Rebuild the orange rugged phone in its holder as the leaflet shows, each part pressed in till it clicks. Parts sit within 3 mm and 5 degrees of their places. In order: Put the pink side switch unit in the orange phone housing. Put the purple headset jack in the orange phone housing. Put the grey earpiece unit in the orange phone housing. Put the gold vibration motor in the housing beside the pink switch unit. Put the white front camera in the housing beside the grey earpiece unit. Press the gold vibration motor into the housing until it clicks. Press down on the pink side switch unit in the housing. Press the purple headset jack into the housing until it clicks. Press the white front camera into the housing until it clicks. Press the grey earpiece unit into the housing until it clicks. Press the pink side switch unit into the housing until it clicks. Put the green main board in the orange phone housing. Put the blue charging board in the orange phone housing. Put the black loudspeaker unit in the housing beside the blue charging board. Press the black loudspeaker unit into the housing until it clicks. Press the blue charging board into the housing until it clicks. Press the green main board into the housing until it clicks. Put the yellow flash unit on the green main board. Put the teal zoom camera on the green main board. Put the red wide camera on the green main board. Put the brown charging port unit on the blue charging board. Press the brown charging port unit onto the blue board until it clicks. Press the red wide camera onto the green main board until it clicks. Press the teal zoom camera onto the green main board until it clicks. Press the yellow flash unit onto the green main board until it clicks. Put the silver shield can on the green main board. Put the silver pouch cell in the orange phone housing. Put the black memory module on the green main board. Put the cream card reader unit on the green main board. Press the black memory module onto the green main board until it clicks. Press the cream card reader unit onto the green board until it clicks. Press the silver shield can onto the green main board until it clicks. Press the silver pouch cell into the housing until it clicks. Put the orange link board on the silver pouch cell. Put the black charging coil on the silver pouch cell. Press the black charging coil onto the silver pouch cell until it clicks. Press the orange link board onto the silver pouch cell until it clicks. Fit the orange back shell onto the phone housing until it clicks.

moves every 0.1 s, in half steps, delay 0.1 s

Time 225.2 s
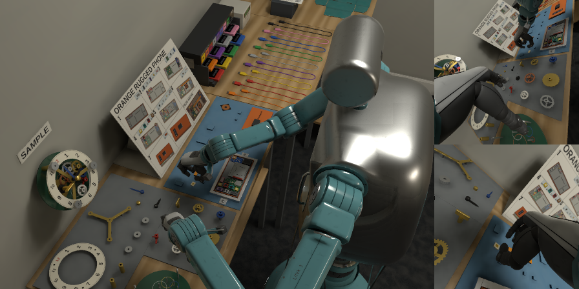C547 R481807495500600500415500553008t518531606i518563608m507543574e562771523 L475777417500600500549500413096t515512623i521394624m504394625e527734337

R500500500500502500500
hold
hold
R500512500500498500500
R500524500
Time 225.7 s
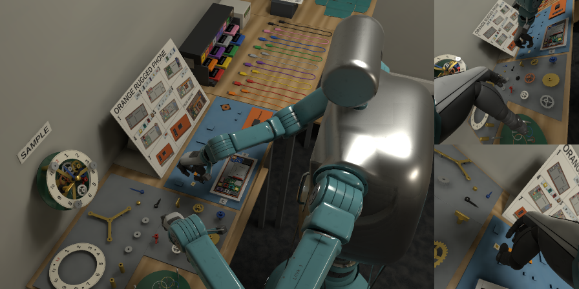C547 R481808495500600500415500553008t518531606i518563608m507543574e562771523 L476777417500600500549500413096t515512623i521394624m504394625e527734337

R500530500
R500530500
R500526500
R500520500
R500512500
